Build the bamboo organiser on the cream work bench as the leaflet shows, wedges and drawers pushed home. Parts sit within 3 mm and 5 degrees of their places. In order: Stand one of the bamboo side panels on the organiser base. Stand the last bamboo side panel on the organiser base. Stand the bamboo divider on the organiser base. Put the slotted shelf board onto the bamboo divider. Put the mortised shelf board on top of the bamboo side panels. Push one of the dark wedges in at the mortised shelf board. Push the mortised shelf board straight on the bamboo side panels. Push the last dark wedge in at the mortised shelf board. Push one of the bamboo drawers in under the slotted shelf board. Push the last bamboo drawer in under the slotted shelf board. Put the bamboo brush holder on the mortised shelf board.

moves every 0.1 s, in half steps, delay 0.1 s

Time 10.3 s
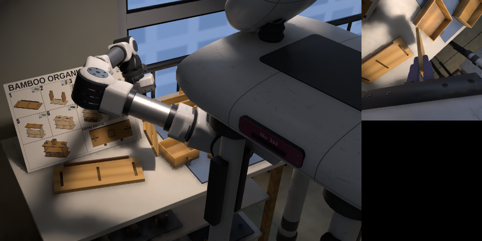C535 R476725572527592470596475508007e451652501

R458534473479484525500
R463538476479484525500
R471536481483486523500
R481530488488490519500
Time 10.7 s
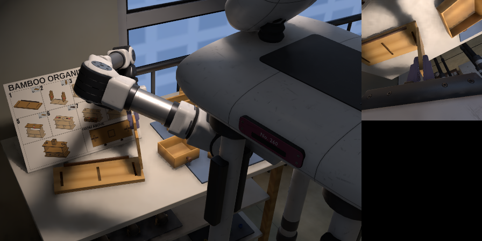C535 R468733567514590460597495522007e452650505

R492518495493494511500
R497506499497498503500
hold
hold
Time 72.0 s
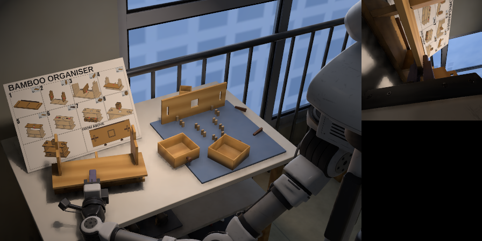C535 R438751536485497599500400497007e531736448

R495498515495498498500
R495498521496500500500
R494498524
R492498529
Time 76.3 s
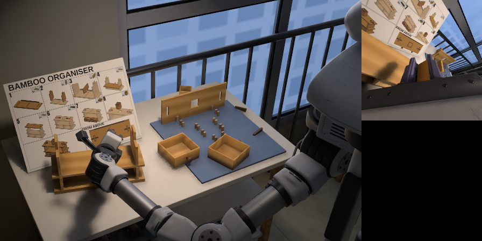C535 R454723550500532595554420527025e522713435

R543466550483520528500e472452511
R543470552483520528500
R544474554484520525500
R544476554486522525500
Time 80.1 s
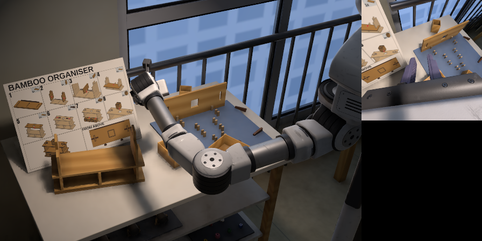C535 R486715595512566575596474508025e523689472

R533504547487528518500
R532510550487528518500
R532512550487530518500
R532514550489532515500
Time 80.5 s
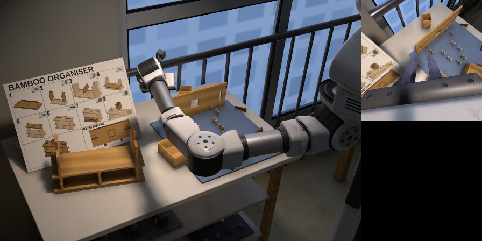C535 R494717607518575564598488485025e518684484

R532514550490532514500
R532516550490532514500
R530518551490532514500
R529518549490532512500
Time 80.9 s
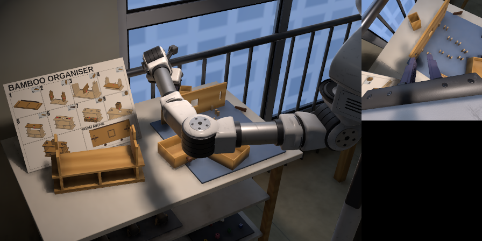C535 R500720616524581554594496465025e516682499

R531518548492532512500
R531518548492534512500
R531522548493534509500
R530524546493534509500
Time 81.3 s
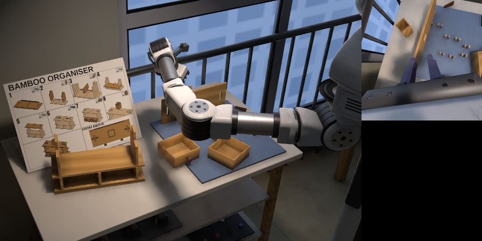C535 R507725627529586542582500443025e516681515

R530526544493534509500
R530528544494536507500
R529532543493536505500
R529534536493534505500
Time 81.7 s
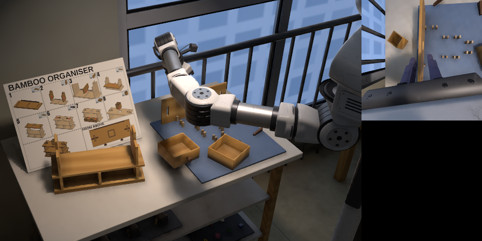C535 R514731636535589529563501423025e520682532

R523532528495528504500
R517528517497522503500
R510516509499512503500
hold
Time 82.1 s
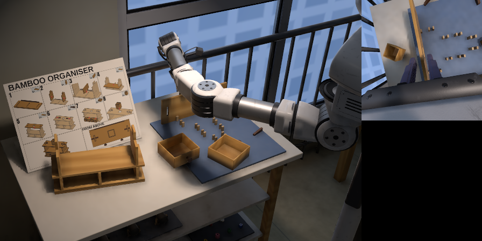C535 R518737640537591521550500413025e524684541

R500500500
hold
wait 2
R503512503
R509524507
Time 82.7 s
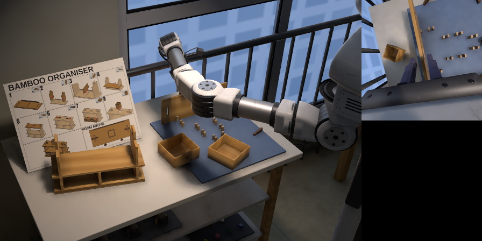C535 R518737640536591521550500413025e524684541

R514534510
R514536510
R514538508
R514538508
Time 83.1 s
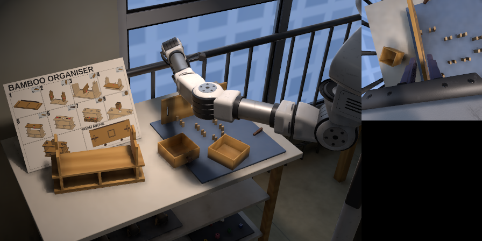C535 R521744642536591521550500413025e525688543

R514532508
R511524507
R506514504
hold
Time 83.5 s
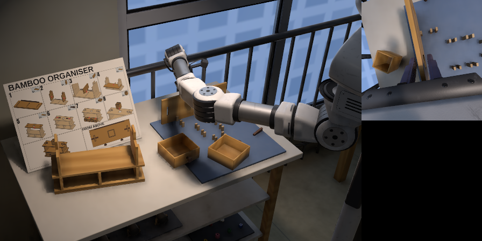C535 R523751643536591521550500413025e526691544

hold
R499498498500500500474
hold
hold
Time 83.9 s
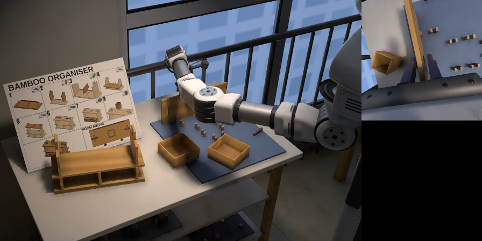C535 R523751643536591521550500413025e526691544

hold
hold
hold
hold
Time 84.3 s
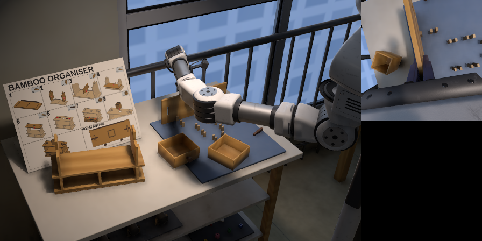C535 R523751643536591521550500413008e526691544

hold
R501482502
R500462500500498500500
R497446499500488500500
R495442498503478501500
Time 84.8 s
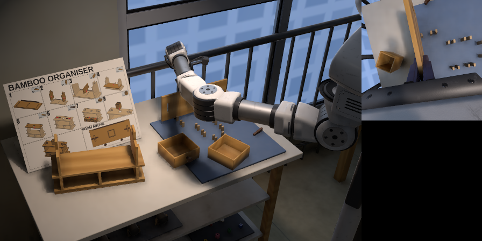C535 R523742644535591523555500416008e525687543

R489442493503468501500
R485446489503466501500
R480450482503464501500
R476454477504464500500
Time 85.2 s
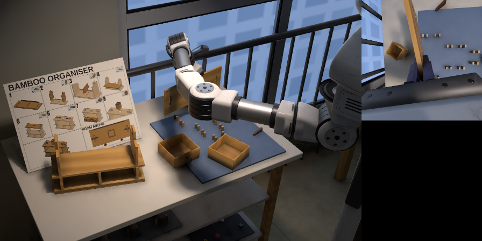C535 R519731640526591533575503433008e520681533

R474458471506464498500
R472462470506464498500
R470466466507464497500
R468470465507464497500
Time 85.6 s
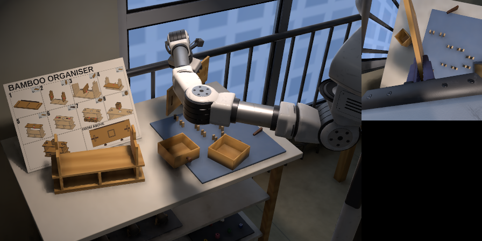C535 R514724635519589542588504453008e517677520

R466474461507464495500
R466476461509466495500
R466480461511466494500
R465480460511466494500
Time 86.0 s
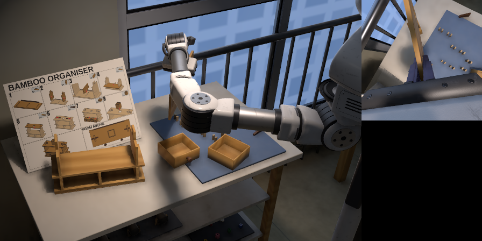C535 R506719626508584553598502482008e516674507

R463482458511466494500
R463484458512466493500
R463486458512466493500
R465486458514468491500
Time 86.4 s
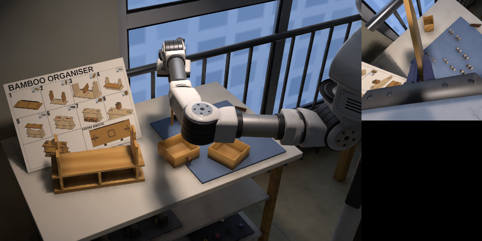C535 R497715617498579561600497508008e517674493

R465488458515468490500
R463490458515468490500
R463490458515468490500
R465490458517470489500
